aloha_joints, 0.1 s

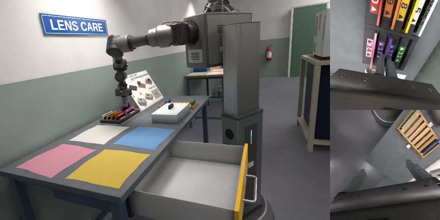R joints 133 10 -147 119 -32 19 -172, 463 -172 1125, 0 -1 -100, 1 100 -1, 110. L joints 89 44 -122 77 -58 6 71, 552 430 919, 0 0 -100, 82 57 0, 5. Torso joints 861. Base. Camera -895 945 1288, 83 -48 -28, -52 -85 -10
[1.553, 0.759, -2.129, 1.349, -1.011, 0.105, 1.236, 0.05, 2.325, 0.167, -2.561, 2.085, -0.555, 0.325, -3.006, 1.00, 0.861, 0.000, 0.000, 0.000]

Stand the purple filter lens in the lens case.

[1.539, 0.753, -2.127, 1.338, -1.002, 0.102, 1.233, 0.00, 2.325, 0.167, -2.561, 2.085, -0.555, 0.325, -3.007, 1.00, 0.861, 0.000, 0.000, 0.000]
